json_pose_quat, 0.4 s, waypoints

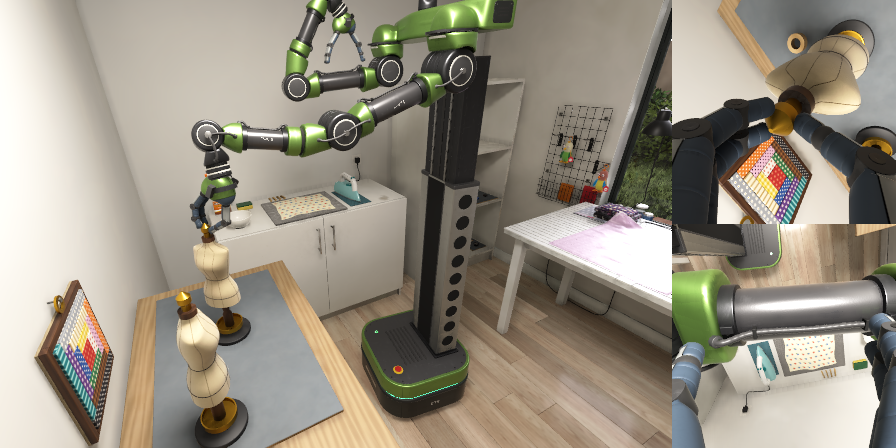R 251 -230 1625, 0 0 -100, 100 0 0, 126, tips 0 -75 146, 12 74 147, -12 74 147. L 825 282 1230, 43 -16 -89, -70 56 -44, 15, tips 0 16 144, 12 -16 145, -12 -16 146. Base. Camera 707 1148 1599, -24 -87 -43, -96 29 -5
{"right": {"position": [0.251, -0.230, 1.625], "rotation": [0.000, -0.707, -0.707, 0.001], "gripper": 0.126, "thumb": [0.000, -0.075, 0.146], "index": [0.012, 0.074, 0.147], "middle": [-0.012, 0.074, 0.147]}, "left": {"position": [0.825, 0.282, 1.230], "rotation": [0.163, -0.438, 0.867, -0.173], "gripper": 0.015, "thumb": [0.000, 0.016, 0.144], "index": [0.012, -0.016, 0.145], "middle": [-0.012, -0.016, 0.146]}, "base": [0.000, 0.000, 0.000]}

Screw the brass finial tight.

{"right": {"position": [0.252, -0.229, 1.625]}, "left": {"position": [0.827, 0.283, 1.227], "rotation": [0.115, 0.035, 0.991, -0.051], "gripper": 0.000, "thumb": [0.000, 0.003, 0.139], "index": [0.012, -0.005, 0.142], "middle": [-0.012, -0.004, 0.141]}}
